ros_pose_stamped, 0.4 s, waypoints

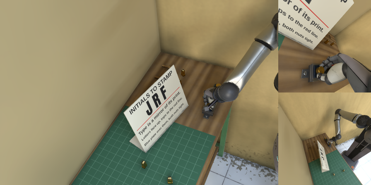R 294 -357 49, 0 1 -100, 49 -87 -1, 15, tips 12 26 104, 20 54 106, 5 54 105, -8 34 48. Base. Camera 325 428 1023, 22 -64 -74, -98 -18 -13
pose: {position: {x: 0.2939, y: -0.3570, z: 0.0489}, orientation: {x: -0.968, y: -0.251, z: -0.001, w: 0.004}}
gripper: {position: 0.0154}
thumb: {thumb_x: 0.0121, thumb_y: 0.0260, thumb_z: 0.1043}
index: {index_x: 0.0203, index_y: 0.0544, index_z: 0.1058}
middle: {middle_x: 0.0050, middle_y: 0.0536, middle_z: 0.1052}
ring: {ring_x: -0.0082, ring_y: 0.0341, ring_z: 0.0483}
base: {forward: 0.0000, left: 0.0000, turn_left: 0.000}

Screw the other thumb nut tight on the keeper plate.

pose: {position: {x: 0.2966, y: -0.3561, z: 0.0493}, orientation: {x: -0.972, y: 0.235, z: 0.000, w: 0.000}}
gripper: {position: 0.0005}
thumb: {thumb_x: 0.0142, thumb_y: 0.0397, thumb_z: 0.1001}
index: {index_x: 0.0182, index_y: 0.0444, index_z: 0.1028}
middle: {middle_x: 0.0048, middle_y: 0.0462, middle_z: 0.1022}
ring: {ring_x: -0.0082, ring_y: 0.0351, ring_z: 0.0475}
base: {forward: -0.0001, left: 0.0001, turn_left: 0.000}
